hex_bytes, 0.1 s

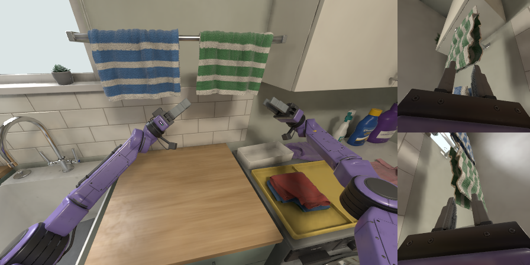R 288 182 560, -85 -52 10, 16 -42 -89, 32. L -46 168 495, 77 -52 38, -16 43 89, 33. Base. Head -10 30. Camera 597, 0 50 87, 100 0 0

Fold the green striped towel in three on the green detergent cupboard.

7F07E1854800800800A9A7E9828851800800800A5D800800800800800
